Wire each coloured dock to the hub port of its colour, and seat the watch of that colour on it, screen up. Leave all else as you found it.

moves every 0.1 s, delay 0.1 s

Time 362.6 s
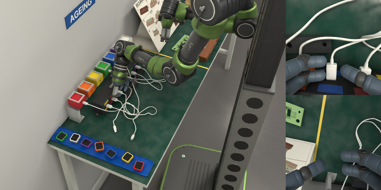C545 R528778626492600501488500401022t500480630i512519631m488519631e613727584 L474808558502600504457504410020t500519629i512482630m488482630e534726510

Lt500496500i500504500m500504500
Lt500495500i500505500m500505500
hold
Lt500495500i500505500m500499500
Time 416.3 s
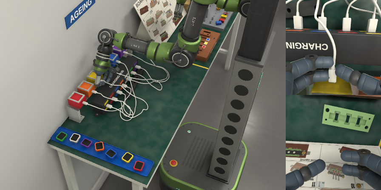C545 R549777679492600502471500404022t500480630i512519631m488519631e626727623 L455793560502600503452504413003t500511628i512492630m488489630e542730540

L491497505t500483488i500513492m500515492
L488497506t500481486i500514491m500516491
L487497506
L485497507
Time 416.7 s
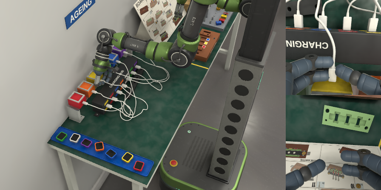C545 R550777678492600502471500404022t500480630i512519631m488519631e626727623 L455793560503600503452504412003t500511628i512492630m488489630e540730541

hold
hold
L486497507
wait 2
L495497503
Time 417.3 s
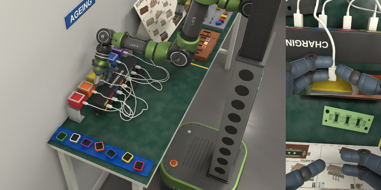C545 R550777678492600502471500404022t500480630i512519631m488519631e626727623 L454793561503600503452504412003t500510628i512491630m488489630e539730541

L501497500t500482486
L503497499t500488491i500509494m500511494
Lt500500498i500498499m500500498
Lt500508501i500490501m500493500
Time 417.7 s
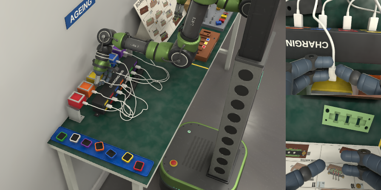C545 R549777679492600502471500404022t500480630i512519631m488519631e626727623 L454793560502600503452504412004t500511628i512491630m488489630e541730540

Lt500510502i500489501m500492500
Lt500509502i500490501m500492500
Lt500505501i500496500m500493500
Lt500501500i500499500m500498500
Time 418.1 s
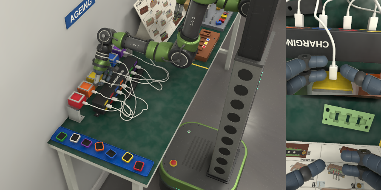C545 R549778679492600502471500404022t500480630i512519631m488519631e626727623 L455792561502600503452504412023t500520630i512481631m488481630e541730540

hold
Lt500499500m500502500
hold
hold
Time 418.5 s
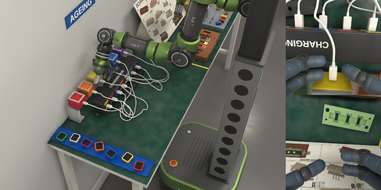C545 R549778679492600502471500404022t500480630i512519631m488519631e626727623 L455792561502600503452504412023t500520630i512481630m488480630e541730540

L503489499500497501500
L505479497499495501500
L508469491499495501500
L511465484499497501500
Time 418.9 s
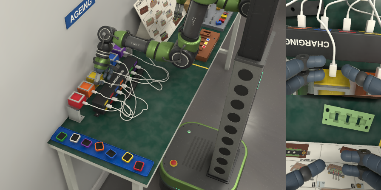C545 R549778679492600502471500404022t500480630i512519631m488519631e626727623 L456785559501600503456503410023t500520630i512481630m488481630e542730540

L514468473499499501500
L516474465499500502500
L517482456500500504500
L516488453501500505500
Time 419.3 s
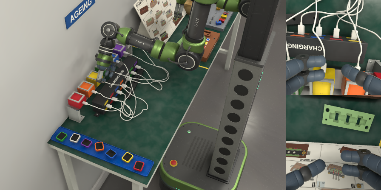C545 R549778679492600502471500404022t500480630i512519631m488519631e626727623 L460778549499600502457501410023t500520630i512481630m488481630e550731536

L512494464
L507497480
L503499494499500501500
hold
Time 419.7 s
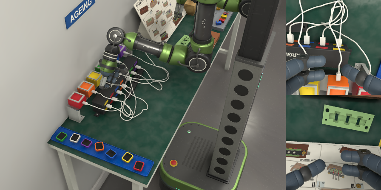C545 R549777679492600502471500404022t500480630i512519631m488519631e626727623 L463776540495600503457501410023t500520630i512481630m488481630e556731535

hold
hold
hold
Lm500500501
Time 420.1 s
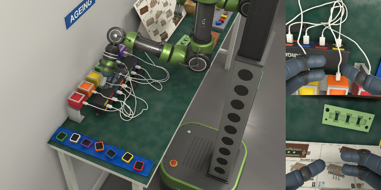C545 R549778679492600502471500404022t500480630i512519631m488519631e626727623 L463776540495600502457500410023t500520630i512481630m488481630e556731535

Lt500507506i500494506m500494506
Lt500524516i500477516m500477516
Lt500543517i500458517m500458517
Lt500544511i500452510m500452510
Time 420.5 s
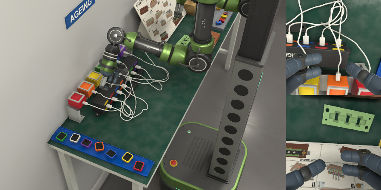C545 R549778679492600502471500404022t500480630i512519631m488519631e626727623 L463776540495600502457500410081t500550647i512452648m488452648e556731535

hold
Lt500517498i500482498m500482498
Lt500508498
hold
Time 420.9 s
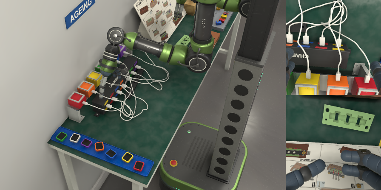C545 R549778679492600502471500404022t500480630i512519631m488519631e626727623 L463776540495600502457500410126t500573646i512427647m488426647e556731535

L500500497t500497499i500504499m500504499
L494502484t500489500i500512500m500512500
L486504469t500489500
L479506453501501501500t500489500i500511500m500511500
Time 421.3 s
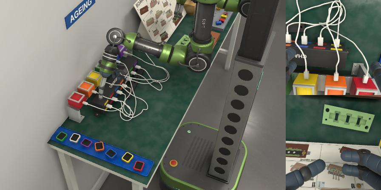C545 R549778679492600502471500404022t500480630i512519631m488519631e626727623 L460777535495600503456500410110t500564646i512437647m488437647e556731535

L474507443t500490499i500510499m500511499
L472508436500502501500t500490499i500510499m500511499
L470509434500502501500t500490500i500511500m500511500
L470509433500502501500t500488500i500512500m500513500
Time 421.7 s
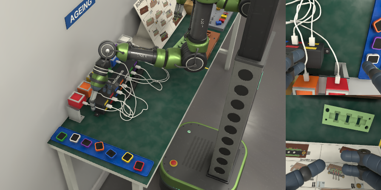C545 R549778679492600502471500404022t500480630i512519631m488519631e626727623 L452780517495600504455501411089t500554645i512448646m488448646e548731535

L471510433500502501500t500488500i500512500m500513500
L472516436499502502500t500489500i500512500m500512500
L475524443499502502500t500488500i500512500m500512500
L483536459499502501500t500492500i500506500m500501500
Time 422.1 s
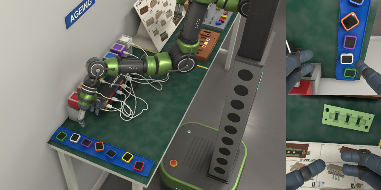C545 R549778679492600502471500404022t500480630i512519631m488519631e626727623 L442785496494600504453501412062t500541646i512462647m488462646e537730531

L490544476t500491498i500507499m500507499
L497546490t500497500i500503500m500503500
L500540498500501501500t500492499i500506500m500507500
L501526501t500481495i500515497m500515497
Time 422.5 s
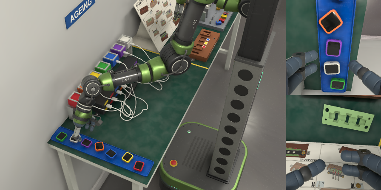C545 R549777678492600502471500404022t500480630i512519631m488519631e626727623 L439800489494600504451501413049t500533645i512468646m488467646e532729529

L501513501t500496500i500503500m500503500
Lt500504501i500498500m500498500
Lm500494502
Li500496501
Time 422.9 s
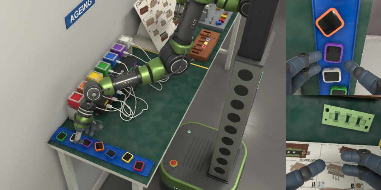C545 R549777678492600502471500404022t500480630i512519631m488519631e626727623 L439803489494600504451501413042t500530645i512471646m488470646e531728529

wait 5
L502499501
hold
L501499501
hold
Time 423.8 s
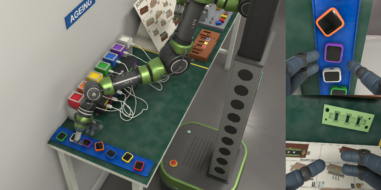C545 R549777679492600502471500404022t500480630i512519631m488519631e626727623 L439803490494600504451501413046t500532645i512469647m488469647e531728529

hold
L501507500
L502515500499500500500
L502519500
L502517500
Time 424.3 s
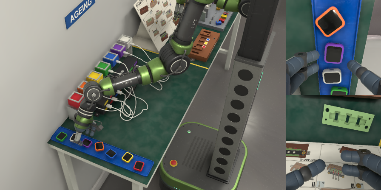C545 R549778679492600502471500404022t500480630i512519631m488519631e626727623 L439806490494600504451500413046t500532645i512469647m488469647e530728528

L501512500
L501508500
L501504500
hold
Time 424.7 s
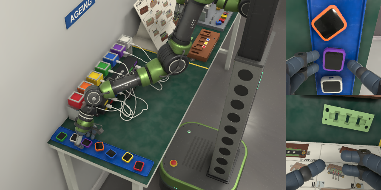C545 R549778678492600502471500404022t500480630i512519631m488519631e626727623 L439810490494600503451500413046t500532645i512469647m488469647e529728528

hold
Lt500496500i500504500m500504500
Li500505500m500505500
Lt500496500i500505500m500505500
Lt500496500i500505500m500505500
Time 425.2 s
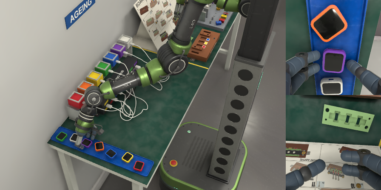C545 R549778678492600502471500404022t500480630i512519631m488519631e626727623 L439811490494600503451500413038t500528645i512473647m488473647e529728528

Lt500496500i500505500m500505500
Lt500496500i500505500m500505500
Lt500499500i500501500m500501500
Lt500496499i500503499m500503499
Lt500495498i500504498m500504498
Lt500494498i500505498m500505498
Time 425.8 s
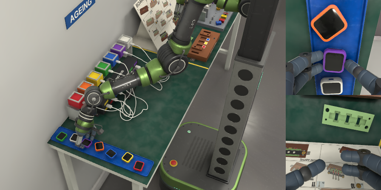C545 R549778679492600502471500404022t500480630i512519631m488519631e626727623 L439811490494600503451500413033t500526645i512476647m488476647e529728528

hold
Lt500494499i500504499m500504499
hold
hold
L501495500
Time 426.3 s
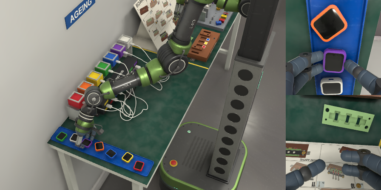C545 R549778679492600502471500404022t500480630i512519631m488519631e626727623 L439811490494600503451500413033t500526645i512476646m488476646e529728528

L501489500
L501477500
L501465500
L501449500
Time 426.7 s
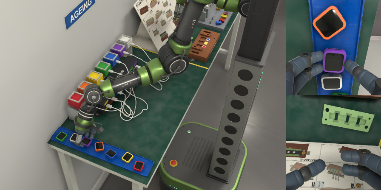C545 R549777678492600502471500404022t500480630i512519631m488519631e626727623 L439805490494600503451500413033t500526645i512476646m488476646e531728529

L501438501
L503430505
L505430513
L510444532500499500500
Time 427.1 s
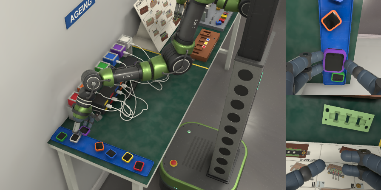C545 R549777678492600502471500404022t500480630i512519631m488519631e626727623 L439781492493600503451499413032t500526645i512476646m488476646e534729530

L516463551
L521481566
L522491572500499500500
L523496575
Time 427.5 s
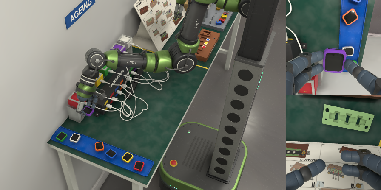C545 R549778679492600502471500404022t500480630i512519631m488519631e626727623 L445774510493600503452499412032t500526645i512476646m488476646e542731534

L523499575500498499500
L523499575
L523500575
L523499575500499500500
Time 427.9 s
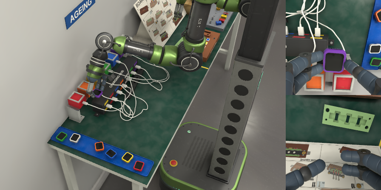C545 R549778679492600502471500404022t500480630i512519631m488519631e626727623 L452773535494600502454499411032t500526645i512476646m488476646e548731536

L523499575
L523499575501499500500
L523500575501499499500
L523500575501498499500
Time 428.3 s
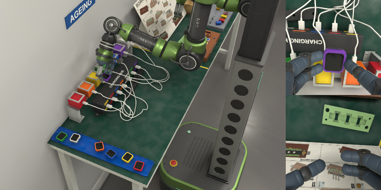C545 R549778679492600502471500404022t500480630i512519631m488519631e626727623 L460773560493600501455498411032t500526645i512476646m488476646e548731538

L522499576
L522499576
L522499576500499500500
L519500575
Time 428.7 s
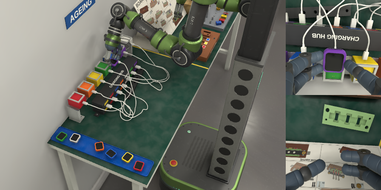C545 R549778679492600502471500404022t500480630i512519631m488519631e626727623 L467773585493600501456498410032t500526645i512476646m488476646e543730544

L515500575
L507501570
L500503563
L495509549
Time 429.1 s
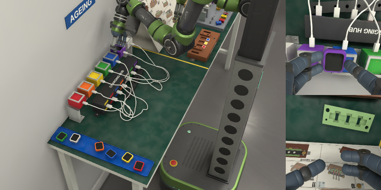C545 R549778679492600502471500404022t500480630i512519631m488519631e626727623 L470774609493600501457497410032t500526645i512476646m488476646e535727557

L495513536501499499500
L497512521
hold
hold
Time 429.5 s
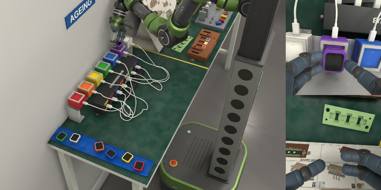C545 R549778679492600502471500404022t500480630i512519631m488519631e626726622 L468777618494600501457498410032t500526645i512476646m488476646e531724565

hold
hold
hold
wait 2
L500500498
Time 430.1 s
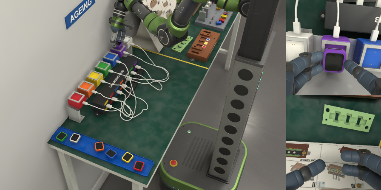C545 R549778679492600502471500404022t500480630i512519631m488519631e626727622 L468777619494600501457499410032t500526645i512476646m488476646e531724565

hold
hold
L500499499
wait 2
L501502499499500501500
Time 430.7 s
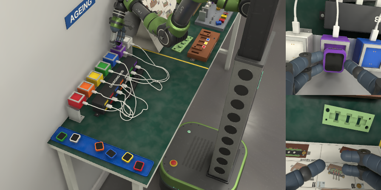C545 R549778679492600502471500404022t500480630i512519631m488519631e626726622 L468778618494600501457499410032t500526645i512476646m488476646e531724565

L501505499
L501507499499500502500
L501507499
L501506499
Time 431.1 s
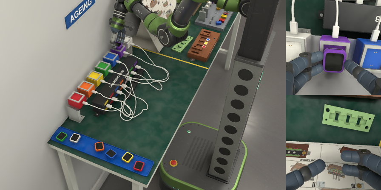C545 R549778679492600502471500404022t500480630i512519631m488519631e626726622 L468780618493600500457497410032t500526645i512476646m488476646e531724565

L501504499t500495499i500503500m500503500
Lt500498500i500501500m500501500
Lt500501500i500499500m500499500
Lt500502500i500497500m500498500
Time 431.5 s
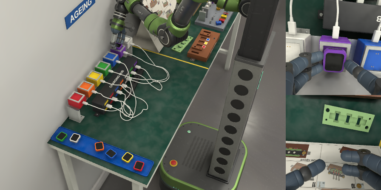C545 R549778679492600502471500404022t500480630i512519631m488519631e626726622 L468780618492600500457497410034t500527646i512476646m488476647e531724565

Lt500503500i500496501m500496500
Lt500504500i500494501m500495500
Lt500504500i500492501m500495500
Li500491501
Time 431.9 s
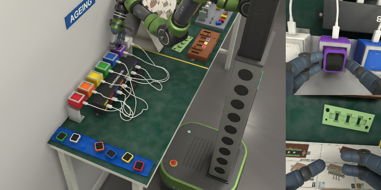C545 R549778679492600502471500404022t500480630i512519631m488519631e626727623 L468781618492600500457497410043t500531646i512472646m488471647e531724565

Li500492501
Li500498500m500499500
hold
Li500501500
Li500501500
hold
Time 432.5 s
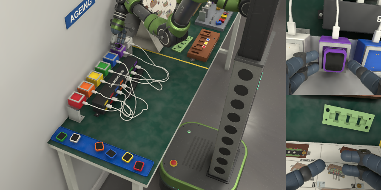C545 R549778679492600502471500404022t500480630i512519631m488519631e626726622 L468781618492600500457497410046t500532646i512469647m488470647e531724565

hold
L508488496501501500500
L516478490501502501500
L527477475502504502500
L532484458502505502500
L524495440501503500500
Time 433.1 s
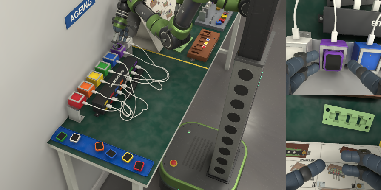C545 R549778679492600502471500404022t500480630i512519631m488519631e626726622 L473775614491600502455498411046t500532646i512469647m488470647e538728556

L511503428499501498500
L499509421498500498500
L494512419498502498500
L493512419499503499500
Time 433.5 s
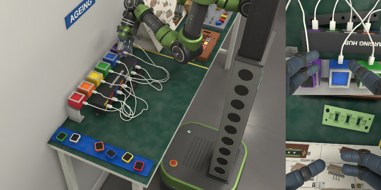C545 R549778679492600502471500404022t500480630i512519631m488519631e626727623 L477777587493600502453498412046t500532646i512469647m488470647e548731540

L493512419500504500500
L494512419500505501500
L494512419500505501500
L494512419500505501500
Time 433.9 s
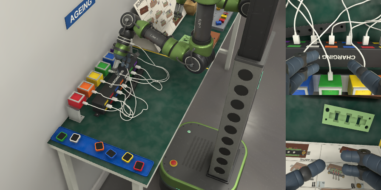C545 R549778679492600502471500404022t500480630i512519631m488519631e626727623 L474781561494600503448499415046t500532646i512469647m488470647e561731531

L493512419500505500500
L492512420500505500500
L492512419499505501500
L492512419499505501500
